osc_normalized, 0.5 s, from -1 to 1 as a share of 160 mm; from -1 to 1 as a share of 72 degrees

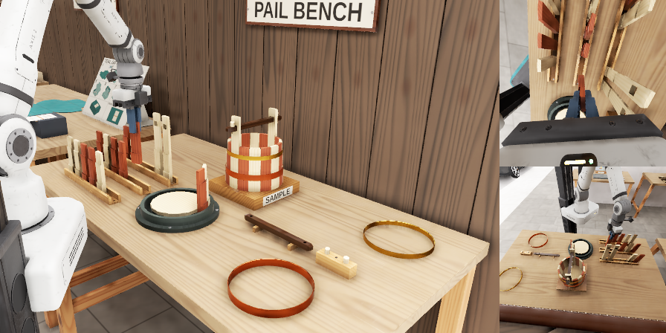R 516 -206 195, 0 0 -100, 78 -63 1, 9. Base. Camera -790 -354 547, 93 -14 -35, -15 -99 1

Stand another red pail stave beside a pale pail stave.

[-0.371, -0.440, -0.073, -0.006, 0.005, 0.698, 1.00, 0.000, 0.000, 0.000]
